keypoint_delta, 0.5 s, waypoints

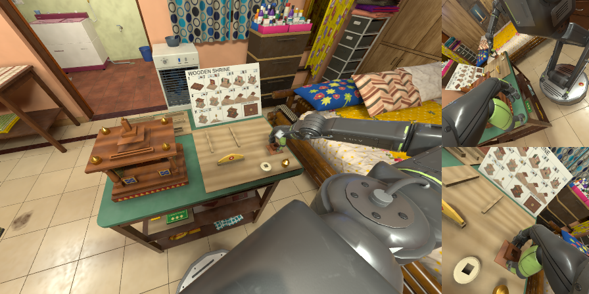R 248 514 471, 0 100 0, -28 0 96, 30, tips 15 24 124, 23 69 125, 6 69 125, -10 40 61, -21 40 55. L -435 311 46, 0 100 -2, -94 0 -35, 33, tips 15 -23 124, 24 -71 125, 6 -71 126, -10 -40 66, -21 -39 60. Base. Head -34 48. Camera 1352, 0 74 67, 100 0 0

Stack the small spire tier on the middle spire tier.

R396441484496500513504500485t502520494i499489497m500490496r500501495l500501496 L499501500505499502497499499t501499500i500501500m500500500r500500500l500500499 B500500500 E501500
